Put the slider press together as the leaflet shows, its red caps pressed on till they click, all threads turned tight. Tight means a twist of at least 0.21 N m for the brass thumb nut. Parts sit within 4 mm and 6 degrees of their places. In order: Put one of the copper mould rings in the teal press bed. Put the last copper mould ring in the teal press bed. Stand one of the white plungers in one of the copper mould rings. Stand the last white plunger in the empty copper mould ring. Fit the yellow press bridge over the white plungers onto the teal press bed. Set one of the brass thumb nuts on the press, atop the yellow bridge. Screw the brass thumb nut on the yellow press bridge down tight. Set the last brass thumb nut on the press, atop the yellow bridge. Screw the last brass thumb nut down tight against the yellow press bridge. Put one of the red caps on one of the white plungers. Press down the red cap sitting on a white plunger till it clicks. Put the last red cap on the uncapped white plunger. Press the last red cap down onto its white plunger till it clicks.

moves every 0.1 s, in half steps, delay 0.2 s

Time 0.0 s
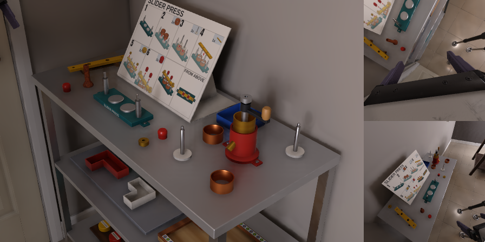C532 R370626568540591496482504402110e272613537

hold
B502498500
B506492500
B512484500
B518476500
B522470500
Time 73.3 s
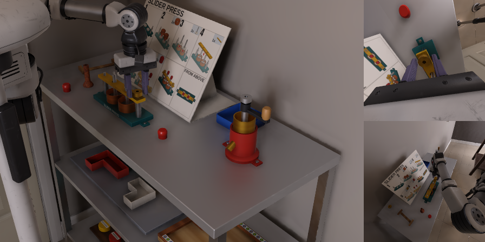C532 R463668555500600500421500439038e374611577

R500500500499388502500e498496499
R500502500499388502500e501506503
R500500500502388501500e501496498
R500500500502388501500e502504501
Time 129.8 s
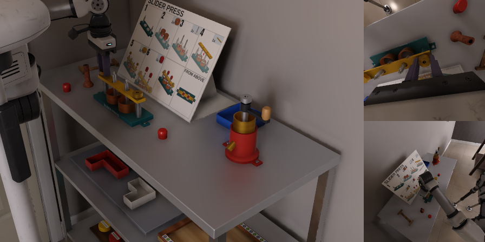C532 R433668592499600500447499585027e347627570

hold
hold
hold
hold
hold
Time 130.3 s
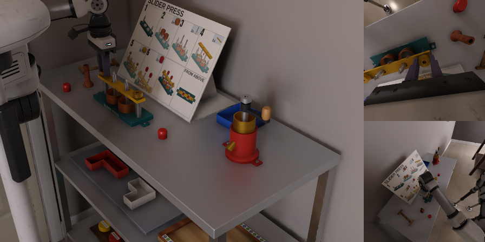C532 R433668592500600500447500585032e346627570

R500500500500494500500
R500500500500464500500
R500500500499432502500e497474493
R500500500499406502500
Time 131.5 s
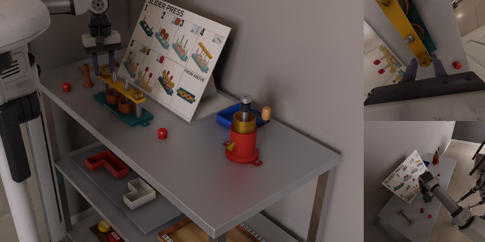C532 R433668592500600500416500446038e346612565

R500500500499388502500e502490497
R500500500499388502500e499504502
R500500500500386500500
R500500500500386500500e500502500
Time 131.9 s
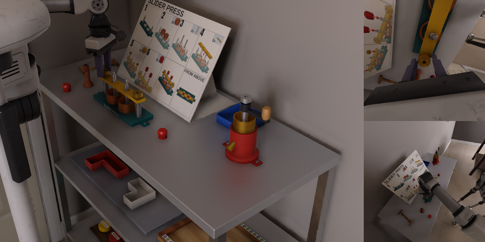C532 R433668592500600500483500401038e346611565

R500500500499386502500e500502500
R500500500499388502500e500512504
R500500500499388502500e502500501
R500500500499386502500e499504502
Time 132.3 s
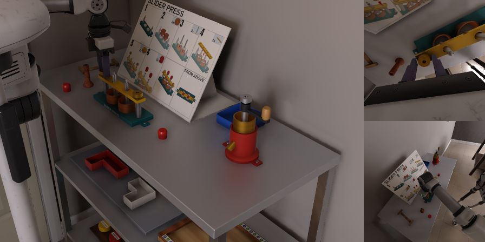C532 R433668592500600500562500422038e346611565

R500500500499386502500e502500501
R500500500500388500500e499496497
R500500500500390500500e497506501
R500500500499406502500
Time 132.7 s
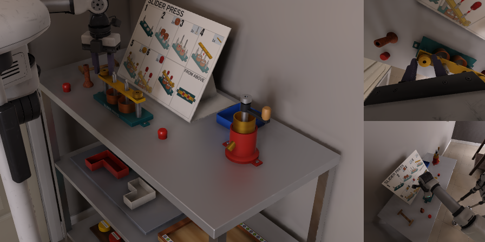C532 R433668592500600500600500493038e346611565

R500500500499430502483
R500500500500462500500
hold
R500500500
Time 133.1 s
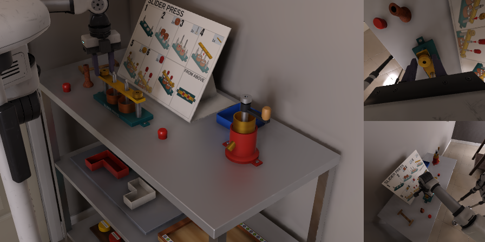C532 R433668592500600500586500552038e346609564

hold
hold
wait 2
R500500500500534500490
R500500500500572500500e499532513
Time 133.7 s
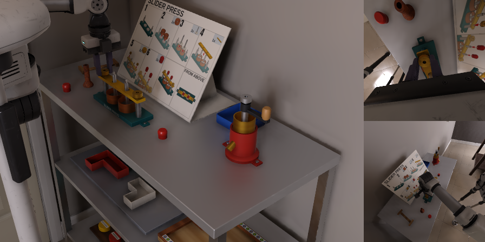C532 R433668592500600500585500553027e346609564

R500500500500596500500
R500500500501606498500
R500500500501612498500
R500500500501612498500
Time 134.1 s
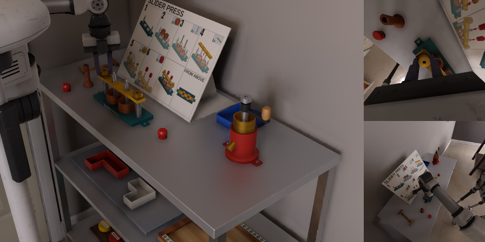C532 R433668592500600500600500503027e346616567

R500500500502612497500
R500500500502614497500
R500500500501614498500
R498500499499614497500e498504499
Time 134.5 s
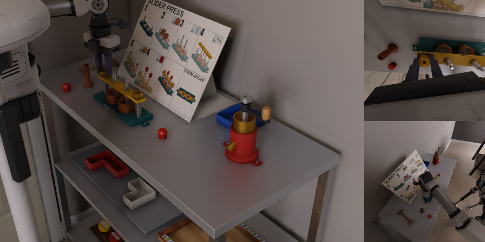C532 R433668592499600500570500428027e346623569

R498500499499614497500
R498500499501614498500e499512502
R498500499501612498500e499494497
R500500500501612498500e498490496
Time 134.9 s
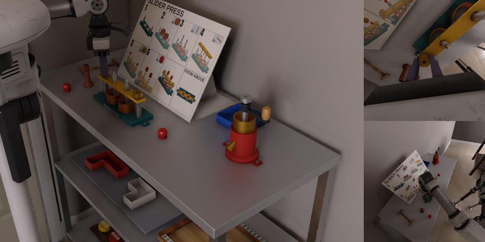C532 R433668592500600500493500400027e346625569

R500500500501614498500
R500500500501614498500e498498499
R500500500501614498500e497496498
R500500500501614498500
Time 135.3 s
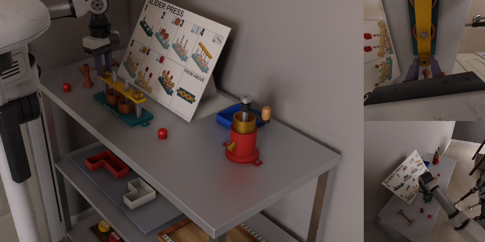C532 R433668592500600500421500438027e346625569

R500500500501614498500e495498497
R500500500499612497500e496490495
R500500500499612497500
R500500500499610497500
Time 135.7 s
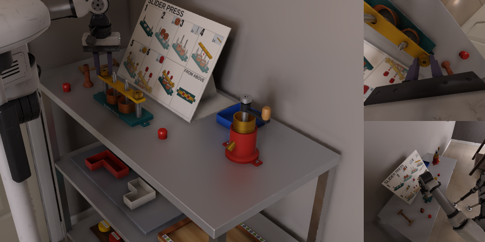C532 R433668592499600500401499517027e346624569

R500498500499594497500
R500498500499570497500
R500498500499538497500
R500498500499514497500
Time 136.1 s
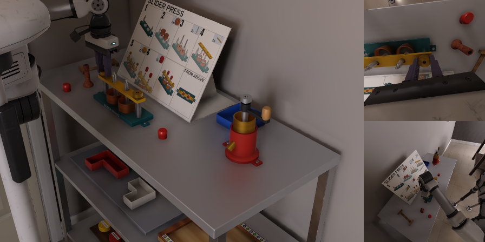C532 R433669592499600500438499578027e347629570

hold
hold
R500498500499500497511
hold
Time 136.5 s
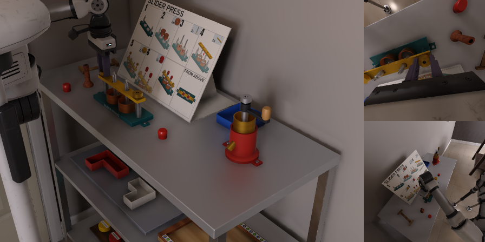C532 R433669592499600500447499585027e347629570

hold
hold
R500502500500494500500
R500502500500464500500
R500500500499432502500
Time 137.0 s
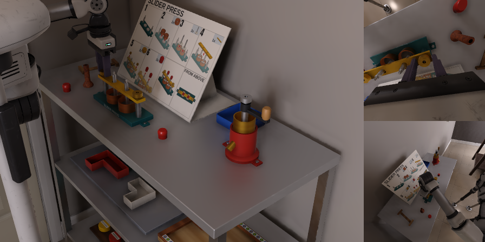C532 R433668592500600500447500584038e347629570

R500500500499406502500
R500500500500394500500
R500500500500388500500
R500500500497386501500
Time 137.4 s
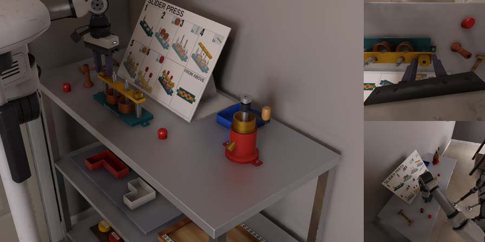C532 R433669592500600500411500545038e346625569

R500500500497386501500
R500500500500386500500
R499500497500388500500
R500500500499388502500
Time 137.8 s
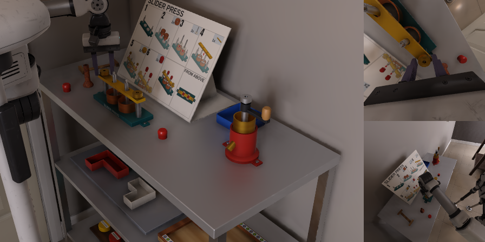C532 R433668592500600500407500464038e346618567

R500500500499386502500
R500500500499386502500e501476491
R500498500500388500500e498492496
R500500500500388500500e499506502
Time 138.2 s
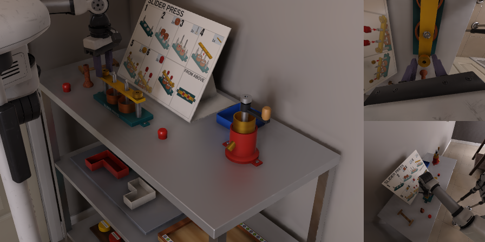C532 R433668592500600500464500407038e346611565

R500500500500386500500e499506502
R500500500499386502500e498498499
R500500500499386502500e499504502
R500500500500388500500
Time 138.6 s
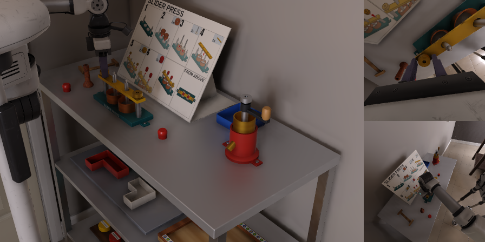C532 R433668592500600500544500410038e346611565

R502500501500388500500e499506502
R500500500499386502500
R500502500497386501500e502502501
R500500500499390502500e499504502
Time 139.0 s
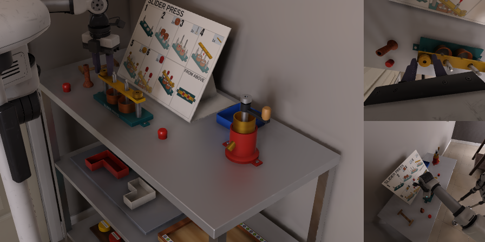C532 R433668592500600500596500472038e346611565

R500500500500408500500
R500500500500430500462
R500500500499462502500
hold
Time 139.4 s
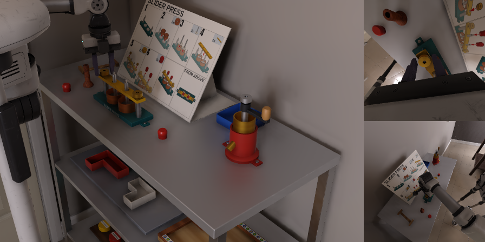C532 R433669592500600500590500544038e346610564

R500500500500498500500
hold
hold
R500500500501536498500
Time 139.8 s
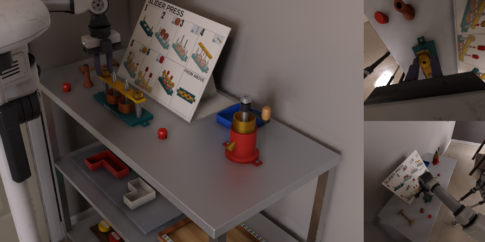C532 R433668592500600500584500554027e346609564

R500500500501574498500
R500500500501600498500
R500500500501610498500
R500500500502614497500
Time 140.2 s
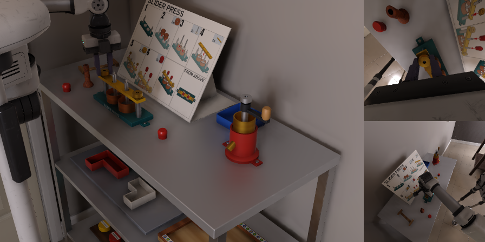C532 R433668592499600500598501522027e346613566

R500500500502616497500
R500498500500618496500
R500498500499618497500
R498498499499616497500
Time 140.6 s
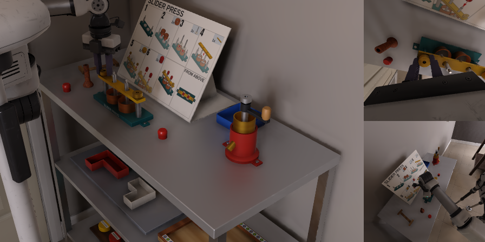C532 R433669592499600500581501441027e346621568

R498500499499616497500e499512502
R498500499499616497500e498502499
R500498500499616497500
R500500500501616498500e498500499
